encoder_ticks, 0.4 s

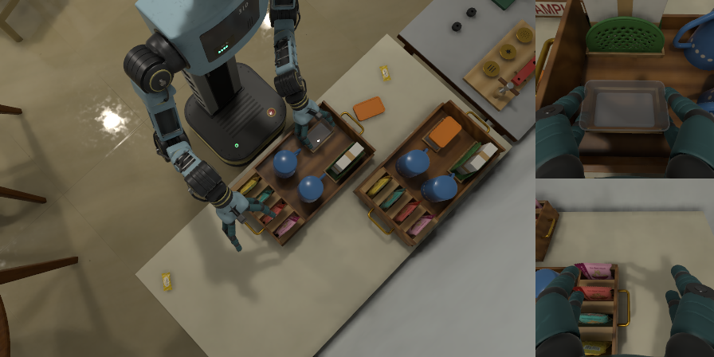R joints 14 18 13 128 22 -99 91, 517 -329 1003, 71 0 -71, 0 -100 0, 112, tips 18 -64 132, 19 65 131, -19 64 131, -19 -64 131. L joints -4 4 -42 119 -27 -81 129, 437 43 826, 67 0 -74, 0 -100 0, 89, tips 19 52 132, 19 -53 133, -19 -53 132, -19 53 133. Torso joints 683. Base. Camera 569 -303 2021, -11 10 -99, 70 71 -1
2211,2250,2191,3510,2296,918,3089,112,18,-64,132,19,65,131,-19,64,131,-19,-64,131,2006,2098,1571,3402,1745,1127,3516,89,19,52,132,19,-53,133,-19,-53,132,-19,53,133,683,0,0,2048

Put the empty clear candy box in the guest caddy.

2212,2250,2190,3508,2295,918,3089,112,18,-66,132,19,66,131,-19,66,131,-19,-66,131,2005,2098,1572,3394,1745,1136,3519,75,19,47,132,19,-44,134,-19,-44,133,-19,42,134,683,0,0,2048
